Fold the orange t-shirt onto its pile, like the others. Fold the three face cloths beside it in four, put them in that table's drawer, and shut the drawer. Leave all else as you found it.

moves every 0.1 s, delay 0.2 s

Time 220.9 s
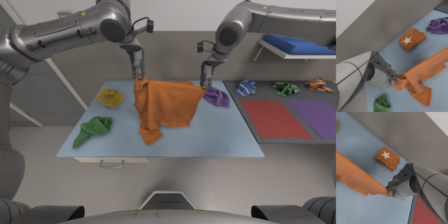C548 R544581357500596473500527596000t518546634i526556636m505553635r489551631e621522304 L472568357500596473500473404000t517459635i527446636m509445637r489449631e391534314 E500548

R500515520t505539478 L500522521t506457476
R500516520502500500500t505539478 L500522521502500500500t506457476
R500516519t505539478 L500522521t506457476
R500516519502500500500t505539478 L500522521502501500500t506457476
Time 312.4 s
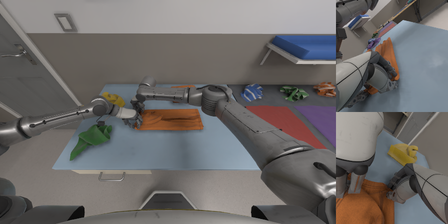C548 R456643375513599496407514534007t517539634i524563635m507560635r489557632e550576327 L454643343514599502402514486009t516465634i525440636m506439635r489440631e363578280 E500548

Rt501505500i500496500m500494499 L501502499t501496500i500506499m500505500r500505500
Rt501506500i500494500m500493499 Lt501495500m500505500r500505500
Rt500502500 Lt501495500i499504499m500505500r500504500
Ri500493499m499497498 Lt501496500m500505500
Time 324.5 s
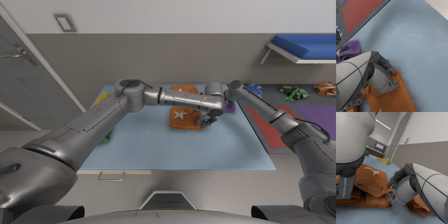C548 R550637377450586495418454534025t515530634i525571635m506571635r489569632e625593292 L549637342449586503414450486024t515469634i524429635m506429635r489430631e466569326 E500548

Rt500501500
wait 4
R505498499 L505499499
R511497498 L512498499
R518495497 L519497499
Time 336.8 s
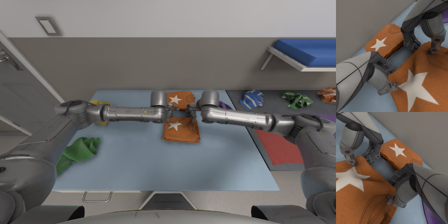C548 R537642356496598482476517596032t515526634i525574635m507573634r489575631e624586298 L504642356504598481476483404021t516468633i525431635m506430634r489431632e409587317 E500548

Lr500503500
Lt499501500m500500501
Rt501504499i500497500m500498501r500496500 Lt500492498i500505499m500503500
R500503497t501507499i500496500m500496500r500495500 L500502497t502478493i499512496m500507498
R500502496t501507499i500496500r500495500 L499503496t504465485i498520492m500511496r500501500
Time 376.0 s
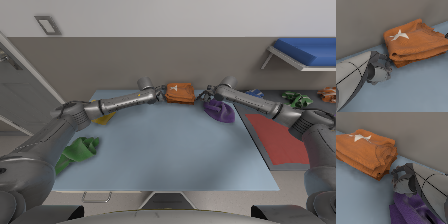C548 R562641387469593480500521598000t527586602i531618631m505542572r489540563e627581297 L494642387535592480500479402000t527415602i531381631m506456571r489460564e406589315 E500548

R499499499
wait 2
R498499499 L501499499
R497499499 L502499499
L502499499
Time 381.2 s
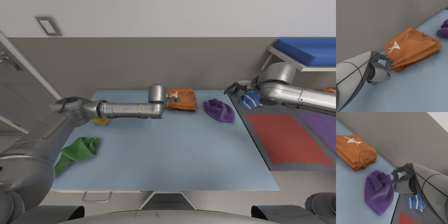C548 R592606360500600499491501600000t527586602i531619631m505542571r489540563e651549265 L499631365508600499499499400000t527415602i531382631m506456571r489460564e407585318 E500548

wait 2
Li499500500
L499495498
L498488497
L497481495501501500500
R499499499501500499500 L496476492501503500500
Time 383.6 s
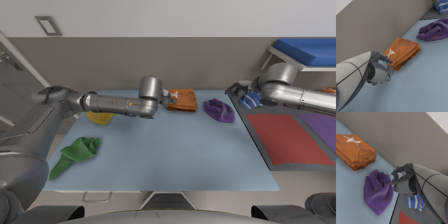C548 R592606360500600500491500600000t527586602i531619631m506543570r489540563e651549265 L498612351500600500474500403005t521441627i524383633m506457572r489459565e402572319 E500548

Lm500498505r500498504
hold
hold
Rt499498503m500500499
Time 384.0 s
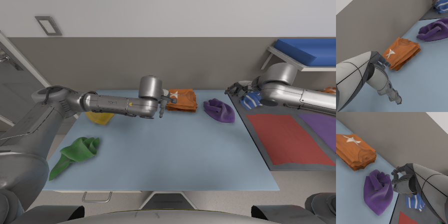C548 R593606360500600500491500600000t527586602i531619631m506543570r489540563e651549265 L498612351500600500474500403071t509508634i516388634m507453580r489457571e402572319 E500548

Rt496485516i498498501m500497509r500499506
Rt489450534i496496503m500509540r500496526
Rt484421531i495495503m500545561r498528561
Rt487427517i496495502m504569553r496564562
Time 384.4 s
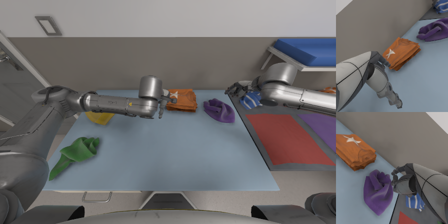C548 R593606360500600500491500600000t525579610i530618632m505541574r489539566e651549265 L498612351500600500474500403073t509510633i516388634m507453580r489456571e402572319 E500548

Rt492448500m503553526r499573539
Rt496474496m498528504r501550509
Rm499513500r502521498
hold
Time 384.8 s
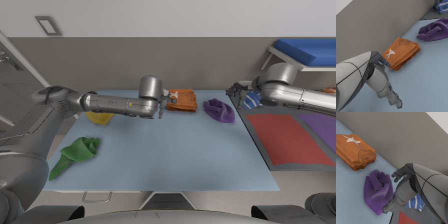C548 R593606360500600500491500600097t509495634i525612634m508603636r488606633e651549265 L498612351500600500474500403073t509510633i516388634m507453580r489456571e402572319 E500548

hold
Rt500499500
R500500498t501506501i500493501m500496500r500496500 L503499500500502500500t501494501i500503501
R501501497500501500500t501510501i500489501m500492500r500493500 L510499502500504500500t501491501i500507501
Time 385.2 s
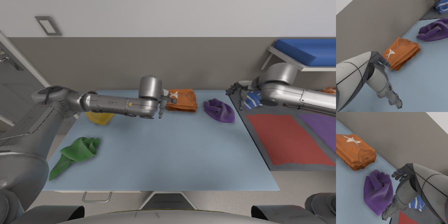C548 R593606360500600500491500600104t509490633i525612634m507613636r488613631e651549265 L498612351500600500474500403073t509510633i516388634m507453580r489456571e402572319 E500548

R502503495500502500500t502512501i500487501m500490500r500490500 L518499504500507499500t502489501i500510501
R504504493500502500500t502510500i500489500m500489500r500489500 L524500506500509499500t502489500i500510500
R504505492500502500500t502510500i500490500m500489500r500489500 L527500507500511500500t502490500i500510500
R504505492500503501500t502510500i500489500m500489500r500489500 L528500507500511500500t502491500i500510500e520494509
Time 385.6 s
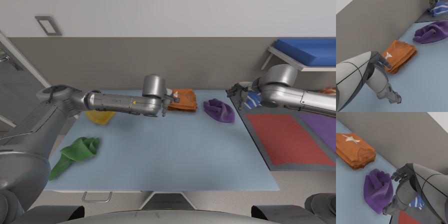C548 R594608358500600500493500600082t511502634i525598636m507602636r488602631e652549263 L505612353500600500465500406056t511498634i516399636m507453580r489456571e407572321 E500548

R504506493t502510500i500489500m500489500r500489500 L529500507500512499500t502491500i500511500
R504506493500502500500t502510500i500489500m500489500r500489500 L529500507500512499500t502490500i500511500
R504505494500503499500t502509500i500489500m500489500r500489500 L528500507501511499500t502491500i500511500
R503505494500503500500t501509500i500489500m500489500r500489500 L528500507501511499500t502491500i500511500
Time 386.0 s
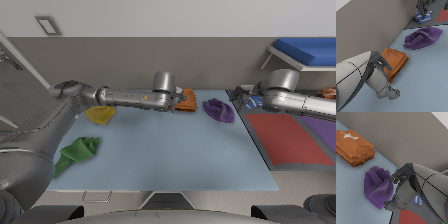C548 R595610356499600499496500600059t512513634i525587635m507590636r489590631e652549261 L516613356500600499451499413040t512488634i516410636m507453580r489456571e413570324 E500548

R503506494500502500500t501509500i500489500m500489500r500489500 L528501507500511499500t501492500i500511500
R503506495500502500500t502509500i500495500m500489500r500489500 L529500507500511499500t501493500i500511500
R503506496500502500500t501509500i500495500m500494500r500495500 L530501506500509499500t501493500i500511500
R503506497501502500500t501503500m500495500r500496500 L531502506501508500500t502491500i500506500
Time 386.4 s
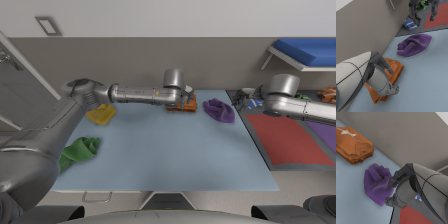C548 R597613354500600500499500600035t514524634i525573636m507576636r489576631e653549259 L528614360500600499438499422023t514477634i516423636m507453580r489456571e422570327 E500548

R503505497t501503500r500498500 L532502507501507500500t501496500i500502499
R503505496500502500500t500506499i499496499m500496499 L534503507501507499500t501490498i502512497m500500499r500500499e531497503
R502505496t500501500i500499500m500499500 L534504507500507499500t500501500i500502500m500500501r500501500
R502505497500501500500t500501500i500501500 L533504507500507499500t500498501m500500501r500501500
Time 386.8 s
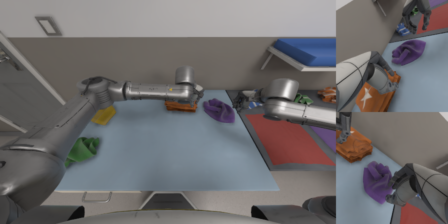C548 R599616353499600500502500600024t515530634i525570636m507570636r489571631e653550258 L542615363499600499429499430011t515469634i517432635m507453580r489456571e434569329 E500548

R502505498500502500500i500502500m500501500 L532505506501507499500t500499500i499500500m500500501
R502506497i500501500 L530506506501507499500t502482495i503517494m500500497r500499498
R502507497500501500500 L527508506501507499500t501498500i500499500m500500499r500499500
R502508498500501500500 L523509505501507499500
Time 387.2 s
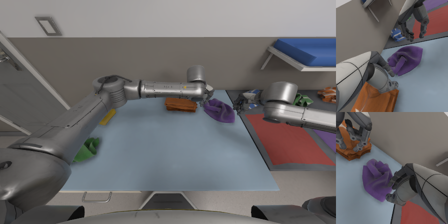C548 R600619352499600500505500600022t515532634i525570635m507569635r489570631e653551257 L556617366500600499422499438005t516466634i517436635m507453581r489457571e448568329 E500548

R501510499500502500500 L519510504501506499500
R501512498 L514512504500505500500
R502516498 L510517503500503500500
R502522499 L508523503
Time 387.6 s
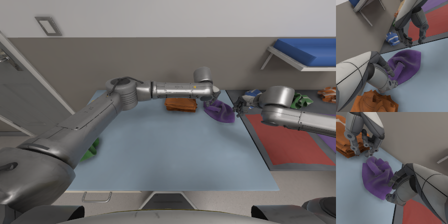C548 R601623351499600500507500600022t515532634i525570635m507569635r489570631e653553257 L566622369500600499416500446005t516464634i517435635m507453580r489456571e459569328 E500548

R501524499 L505526502
R501520499 L502522501
R500512499 L500514500
R499504499 L500506499
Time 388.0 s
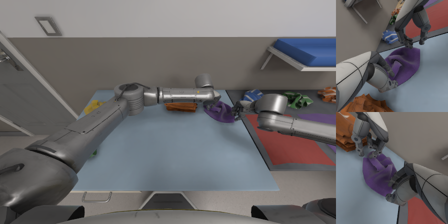C548 R602633351499600499507501600022t515532634i525570635m507569635r489570631e653560257 L569633370500600499415499447005t516465634i517434635m507453580r489456571e465575325 E500548

L499501498
hold
hold
hold
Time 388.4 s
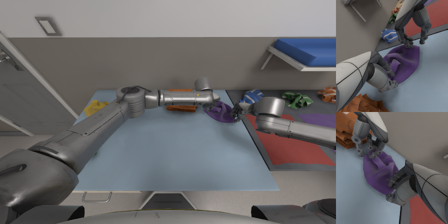C548 R602635351499600500507500600022t515532634i525570635m507569635r489570631e653561257 L570635370500600499415500447005t516465634i517434635m507453580r489456571e466576324 E500548

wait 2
R499504499502500499500 L498504499501500498500e500502500
R499510499504501499500 L497510499503500496500
R499514498505501499500e499515497 L497513498503500496500
R499513498505500499500e499513497 L497513498503500496500
R499508498e499510498 L498508498
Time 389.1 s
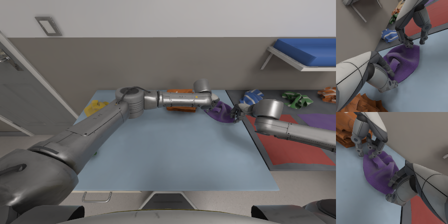C548 R602637351500600502507498600022t515532634i525570635m507569635r489570631e653564256 L569637370503600501415503447005t516465634i517434635m507453580r489456571e464578324 E500548

R499502499502500500500e500504499
R499499499501500500500
hold
hold
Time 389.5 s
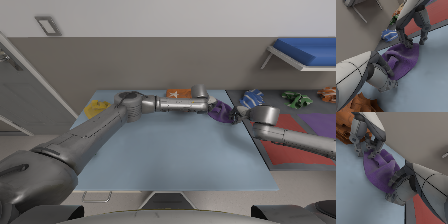C548 R602641351501600507507493599022t515532634i525570635m507569635r489570631e653567255 L569641370506600504415507447005t516465634i517434635m507453580r489456571e462582323 E500548

hold
L499499499
R499500499 L499501499
L499502499
R499501500 L499502499
L499501499
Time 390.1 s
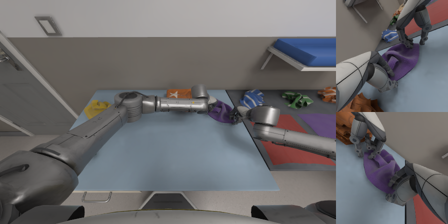C548 R602641351501600507507493599022t515532634i525570635m507569635r489570631e653567255 L569641370506600504415507447005t516465634i517434635m507453580r489456571e462582323 E500548

R500500499 L500502499
R500500499m500501500 L500502499
R499501499 L499502499
R499501499 L499502499
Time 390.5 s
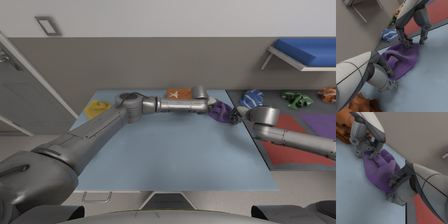C548 R602641351501600507507493599022t515532634i525569635m507569635r489570631e653567255 L569642370506600504415507447005t516465634i517434635m507453580r489456571e463583323 E500548

R500501499
R500501500m500501501
Li499499501
hold
Rm499501501
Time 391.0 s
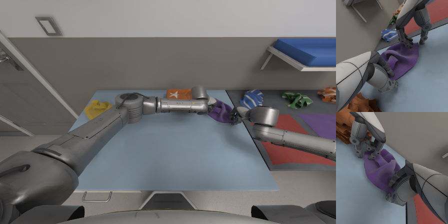C548 R602642352501600508507492599021t515532634i525569635m507569635r489570631e653568255 L569642370506600504415507447005t516465634i517434636m507453580r489456571e463583323 E500548

Lt500501500
Rt500503500i500497500m500497500r500497500 Lt500497500i500504500
R500501500t501504500i500496500m500495500r500495500 L500502500t501495500i501506500
R500501501t501504500i500496500r500495500 Li501507500
R500501502t501504500i500495500m500495500r500495500 L500502500t501495500i501508499
Rt501504500i500495500m500495500r500495500 L500503500t501496500i501508499
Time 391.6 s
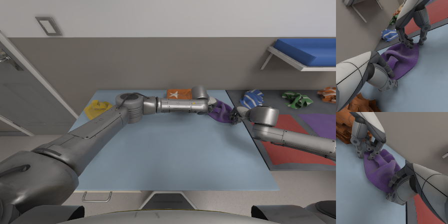C548 R602642352501600508507492599016t516535634i525567635m506566635r489567631e653568255 L570642371506600504415507447001t517462634i517437636m507453580r489456571e463583323 E500548

R499501501t501504500i500495500m500495500r500495500 L501502500t501496500i501508498
R499502501t501505500i500495500m500495500r500495500 Lt501495500i501502499
R499502502t501505500i500494500m500494500r500495500 L501502499t501494500
Rt501505500i500494500m500495500r500495500 L500503499t501493500
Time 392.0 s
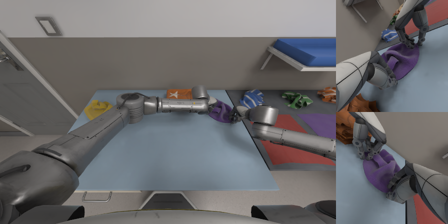C548 R602642353501600508507492599007t516538635i525561636m506561636r489560631e652569256 L570642371506600504415507447000t517459635i518443636m507453580r489456571e464583323 E500548

Rt501507500i500494500m500494500r500495500 L500503499t502492499i500501500
R500503499t501503499i500493499m500494499r500495500 Lt501488496i501510497
Rt501506498i499496498m500498499r500496500 L500502499t503472488i504526489m500500497r500500497
R499503499t503523492i497487495m500494496 Lt505460478i508540478
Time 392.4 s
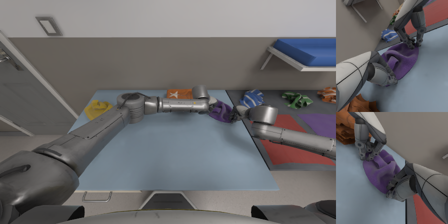C548 R603642354501600508507492599003t516538636i526557637m506556636r489554632e652569257 L571642371506600504415507447000t517455636i518441636m507453580r489456571e465582323 E500548

Rt505539484i495481492m499490495 L499502499t506460476i509541474m500500496r500500497
Rt507549475i494475487m499487493 Lt506460476m500500497r500500497
Rt507547475 Lt505461476m500500497r500500497
Rt507546475i493475487 Lt505461476m500500497r500500497
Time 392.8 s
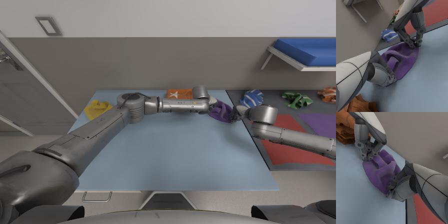C548 R602642354501600508507492599000t516539636i525555636m506554635r489552632e652569257 L571642371506600504415507447000t518452634i518443636m507453576r489456568e465582323 E500548

Rt506545475 Lt505461477m500500497r500499497
Rt506545476 Lt505461477m500500497r500499497
Rt506545476 Lt505461477m500500497r500499497
Rt506545476 Lt505461477m500500497r500499497
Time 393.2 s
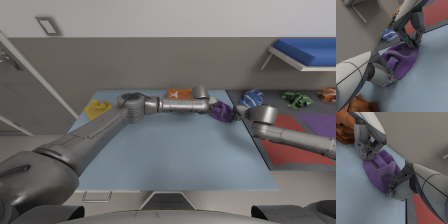C548 R602642354501600508507492599000t517541635i526556636m505553635r489552632e652569257 L571642371506600504415507447000t518452634i518443636m507453572r489455564e465583323 E500548

R499500498t506545476 L499500499t505461477m500500497
R500496498t506544476 L499496499t505461477m500499498r500499498
R500491497t506544476 L498490497t505461477
R500485497t506544476 L498483496t505461477m500499499
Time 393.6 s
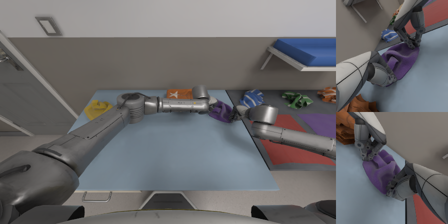C548 R602641354501600507507493599000t517541635i527556636m505553635r489552632e652568256 L571642371506600504415507447000t518451634i518442636m507452569r489454561e464582323 E500548

R499481497t506543476 L497479495t505461477
R499480497t506543476 L497479495t505461477
R500482497t506543476 L497482496t505461477
R500486498t506543476 L499486497t505461477
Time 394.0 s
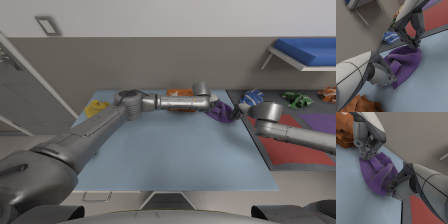C548 R603634353501600507507493599000t517542635i527556636m505553635r489552632e653563255 L570635370506600504415507447000t518451634i518443636m507451568r489454560e461579325 E500548

R500491498t506543476 L499491498t503474487i506530485m500500501r500500501
Rt506543476 Lt503474487m500501502r500500502
R499498499t506543476 L499498499t505477488i505527487m500500501r500500501
Rt506543476 Lt504480490i505523489m500499497r500499498
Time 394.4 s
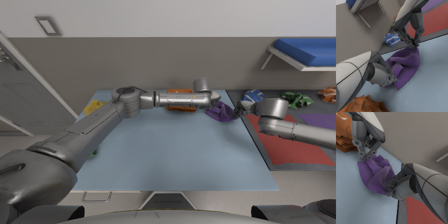C548 R603631352501600507507493599000t517542635i527556636m505553635r489552632e654560255 L570631369506600504415507447000t518452634i518443636m507451568r489454560e461577325 E500548

Rt506543476 Lt503485492i503518492m500499497
Rt506543476 Lt502490495i503513495m500499497
R499495500t506543476 L497496498t501494496i502508497m500501500
R498487501499500500500t506543476 L494491497498498500500t498511500i500490501m500500502r500502505
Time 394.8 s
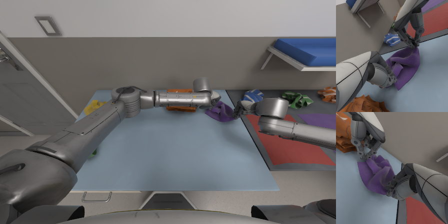C548 R603631352501600507507493599000t517542635i527556636m505553635r489552632e654560254 L570631369506600504415507447000t518454633i518443636m507451566r489453559e461577325 E500548

R497477501498499500500t506543476 L490484497497496500500t495530501i498471502m500501509r500503510
R496470502497499500500t506543476 L487479495496495500500t494536500i498469501m500502509r500502508
R496466502497499500500t506543476 L484478493495494500500t496526500i498473500m500501507r500501506e488488505
R496466502496499500500t506543476 L482480492494494500500i499488499m500500506r500501504e486487505
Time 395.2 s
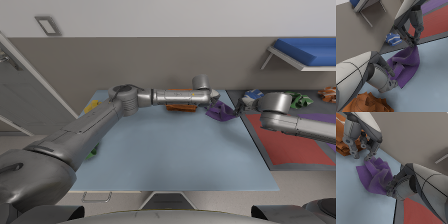C548 R602624353501600505507495600000t517542635i527556636m505553635r489552632e653556255 L567626368506600501417505444016t515471634i517426638m507452571r489456566e458575326 E500548

R496468501496499500500t506543476 L480482492494493499500t500502500i500496499m500500505
R495472500496499500500t506543476 L478486491495492498500
R495474500496499500500t506543476 L475488490495491497500t500499500i500501499r500500501
R495474500497498500500t506543476 L472489489495491495500t500499500i500501500
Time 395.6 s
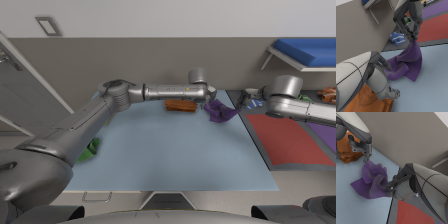C548 R601610354500600499505501600000t517542635i527556636m505553635r489552631e653547257 L558618364508599493425502434042t512489634i517409636m507453580r489457571e448572328 E500548

R495475499497498500500t506543476 L470489487495491495500
R494477498496498500500t506543476 L468491486495491495500t500499500i500501500
R494478498496499500500t506543476 L467492485495491495500
R493478499496499500500t506543476 L466493485495491494500
